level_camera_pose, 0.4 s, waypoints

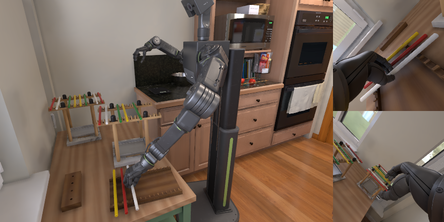R -203 123 1398, -30 92 -24, -73 -39 -57, 38, tips 12 13 105, 20 64 106, 5 65 106, -8 34 56, -18 33 50. L -162 579 653, -16 99 -5, 95 16 28, 7, tips 13 -29 104, 20 -49 105, 5 -48 105, -8 -34 53, -18 -33 48. Base. Camera 614, -1 35 94, 100 2 0
R449531599470592476427461443038t500500500i500500500m500500500r500500500l500500500 L460645413484599495595516528007t500500500i500500500m500500500r500500500l500500500 B500500500

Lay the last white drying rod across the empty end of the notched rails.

R449531600469592476427461443038 L459621413488599496595512529000t502485495i499507498m499507497r500500497l500499497
